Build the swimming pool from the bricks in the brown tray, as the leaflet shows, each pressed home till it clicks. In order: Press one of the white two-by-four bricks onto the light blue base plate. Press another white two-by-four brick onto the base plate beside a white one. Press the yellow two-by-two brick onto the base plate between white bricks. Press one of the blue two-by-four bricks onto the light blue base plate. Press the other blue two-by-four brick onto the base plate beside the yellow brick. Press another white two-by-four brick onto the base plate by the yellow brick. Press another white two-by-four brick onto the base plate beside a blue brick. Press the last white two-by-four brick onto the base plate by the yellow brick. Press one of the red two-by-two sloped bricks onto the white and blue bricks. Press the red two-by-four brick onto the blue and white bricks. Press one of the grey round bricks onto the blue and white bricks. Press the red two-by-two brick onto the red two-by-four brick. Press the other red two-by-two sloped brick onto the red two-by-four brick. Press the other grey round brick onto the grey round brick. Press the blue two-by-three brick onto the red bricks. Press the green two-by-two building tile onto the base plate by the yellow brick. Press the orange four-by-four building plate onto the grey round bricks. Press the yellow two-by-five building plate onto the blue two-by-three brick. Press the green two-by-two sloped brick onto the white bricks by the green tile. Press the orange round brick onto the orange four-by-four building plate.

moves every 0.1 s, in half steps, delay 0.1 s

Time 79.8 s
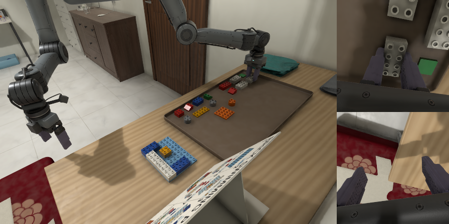C538 R392623375500600500591500459094e371571463 L607637491500600500438500578030e519568491

L500462498
L497452490500504500500
L492450475500512500500
L483462440500530500500
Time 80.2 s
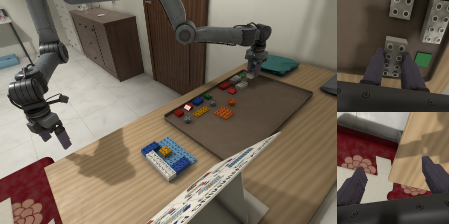C538 R392624376500600500591500459094e371571463 L606628490500600500440500580030e518568493

L471476405500548502500
L459488386500560502500
L453494380500566500500
L447498382498566500500
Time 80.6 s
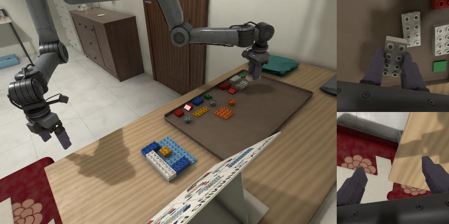C538 R392623375500600500591500459094e371571463 L599623468500600501475499597030e514570492

L445500385498566500500
L440500389500568500500
L436500395500566500500
L432502400498566502500
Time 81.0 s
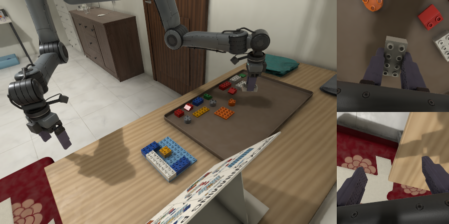C538 R392623375500600500591500459094e371571463 L585623443500600501526499596030e508571488

L427502404498566502500
L423500410500566500500
L419500413500566500500
L414502417500566502500
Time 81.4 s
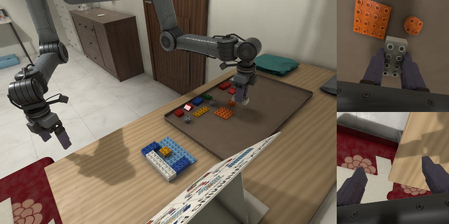C538 R392623375500600500591500459094e371571463 L568623423501600501571499571030e503572485

L410502421498566502500
L407504429498566500500
L401504432500566500500
L397504436500568502500
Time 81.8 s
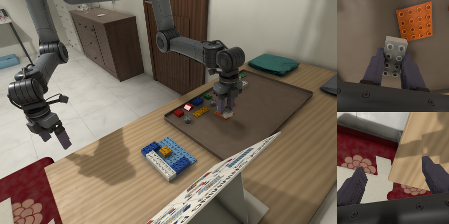C538 R392623375500600500591500459094e371571463 L547624406501600500596499526030e498572482

L394504440500568502500
L390506445500566500500
L384508449500566500500
L379508454500566502500
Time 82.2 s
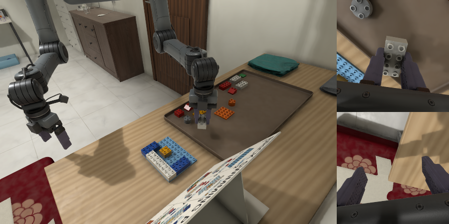C538 R392623375500600500591500459094e371571463 L523625393501600500597499474030e493572479

L379508458500564502500
L382510465500560502500
L396508472498554502500
L429510482498536502500
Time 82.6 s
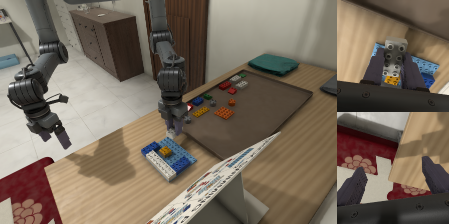C538 R392623375500600500591500459094e371571463 L496627385500600500573500432030e489571474

L462512493500518500500
L486508497500508500500
hold
hold
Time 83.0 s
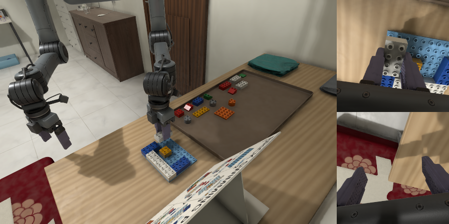C538 R392623375500600500591500459094e371571463 L488629383500600500563500422030e488571473

hold
L502510502
L502520502
L500528502
L498530500
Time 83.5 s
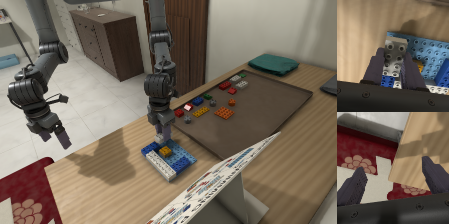C538 R392623375500600500591500459094e371571463 L488631384500600500563500422030e488571473

L500520500
L500508498
hold
L498502500
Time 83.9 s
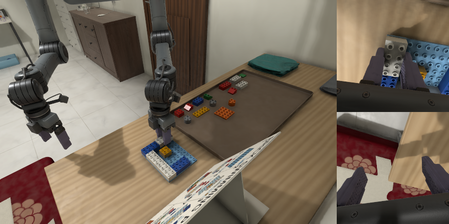C538 R392623375500600500591500459094e371571463 L488636383500600500563500423030e490571472

L500502500
hold
L502504502
L500506504
L500514506
L499522510
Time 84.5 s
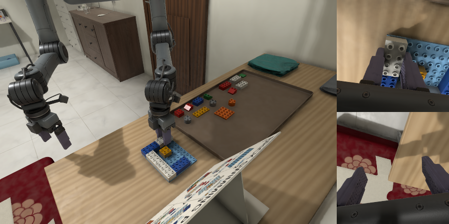C538 R392623375500600500591500459094e371571463 L488636383500600499563500423030e490571473

L501528512
L501530514
hold
L499528514
hold
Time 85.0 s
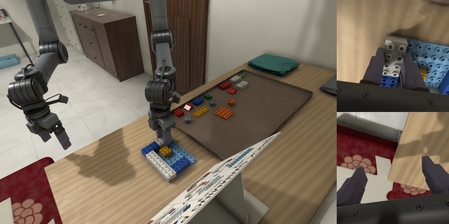C538 R392623375500600500591500459094e371571463 L488637383500600499563499423030e490571473

hold
L499514508
L500502502502498500511
L500500500
hold
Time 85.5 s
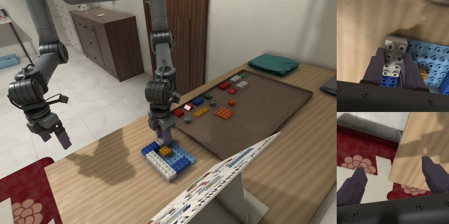C538 R392624376500600500591500459094e371572463 L488637383500600500564500423030e490571472

hold
hold
hold
L500496500
L500474500
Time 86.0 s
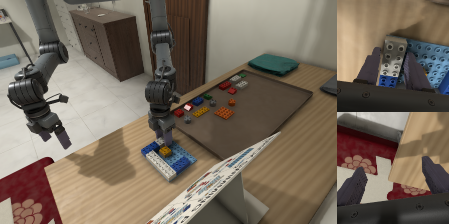C538 R392623375500600500591500459094e371571463 L488637383500600500564500423041e490571472

L502454500
L512454503500498500500
L527466508500494500535
L561478521500484500500
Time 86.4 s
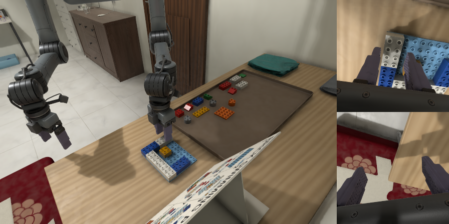C538 R392623375500600500591500459094e371571463 L489629383500600500564500423041e488571473

L594486531500472500500
L615494543502466500500
L620498550502464500500
L616500555500462500500
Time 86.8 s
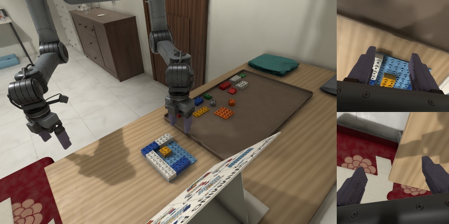C538 R392623376500600500591500459094e371571463 L508625390500600500578500437064e489572477

L612500561500462498500
L607500567500462498500
L601500570500462498500
L595500574500462498500
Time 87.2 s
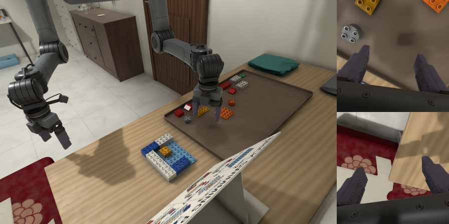C538 R392623375500600500591500459094e371571463 L534625403499600500593500462076e492573482

L590500579500462500500
L584500585500462500500
L577500588502464500500
L571502594502464498500
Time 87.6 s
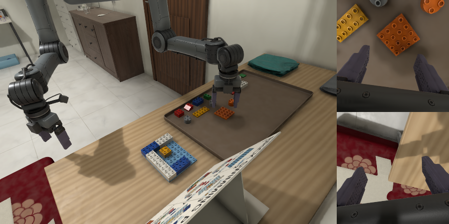C538 R392623375500600500591500459094e371571463 L554625420499600499600501491076e493573486

L567500598500462498500
L560500605500462500500
L556502609500462500500
L549502612502462498500
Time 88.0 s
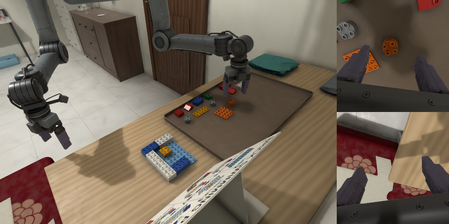C538 R392623376500600500591500459094e371571463 L570625442499600499598501520076e493574489

L545502618502462498500
L539504621500464500500
L532508625500464500500
L527510620502466500500
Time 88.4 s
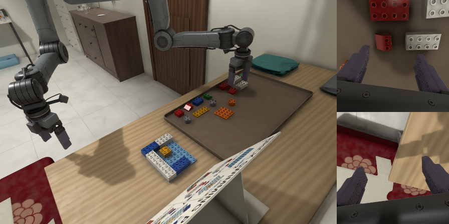C538 R392623376500600500591500459094e371571463 L580626468500600499588501547076e493574492

L520512608502470500500
L512518575500478500500
L505520539500490500500
L501512512502496498500
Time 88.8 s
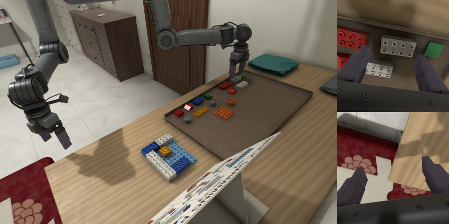C538 R392624376500600500591500459094e371571463 L585629491499600499575501566076e495574494

L500504502
hold
hold
L500510498
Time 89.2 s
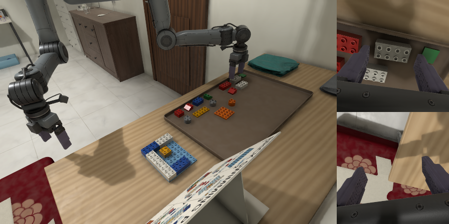C538 R392623375500600500591500459094e371571463 L586630493500600500574500568076e495574495

L500520498
L500528498
L500532500500502500478
L500520500
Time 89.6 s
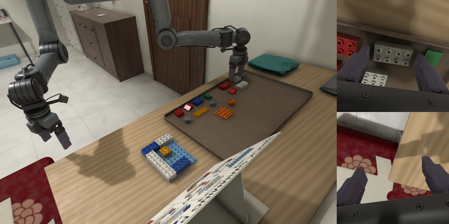C538 R392623375500600500591500459094e371571463 L586634493500600500574500568076e495574496

L500506500500500500500
hold
hold
hold
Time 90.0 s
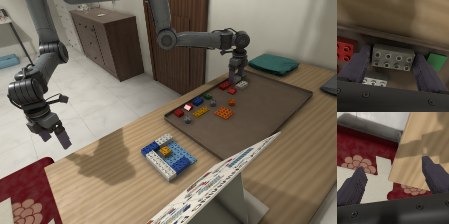C538 R392623375500600500591500459094e371571463 L586637493500600500574500567067e495574496

hold
hold
L500496500
L500478500
L500460498
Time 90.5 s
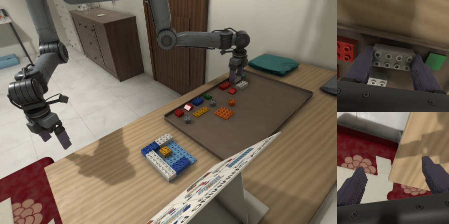C538 R392623375500600500591500459094e371571463 L586636493500600500574500567062e495574496

L501452488500502500500
L502452472500508502500
L501462434500518502500
L502474398500526500500
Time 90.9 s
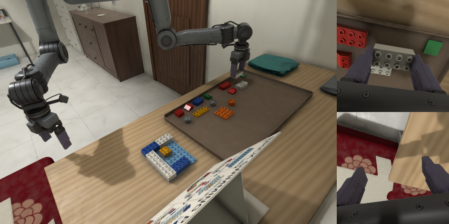C538 R392624376500600500591500459094e371571463 L586626488500600500577500564062e495574495

L498486375500532500500
L492494369498538500500
L486498369498538500500
L480500372500538500500
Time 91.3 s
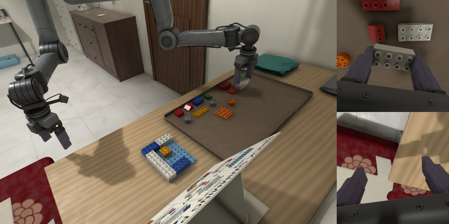C538 R392623375500600500591500459094e371571463 L584623460500600500591500541062e499573491

L474500376500538500500
L467500379498538500500
L459502382498538500500
L453502386498538502500
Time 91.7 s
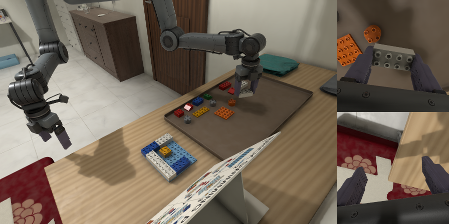C538 R392623375500600500591500459094e371571463 L577623433500600501599500513062e503572485

L448502392498536502500
L442502395498538500500
L434502399500538500500
L427502402500538500500
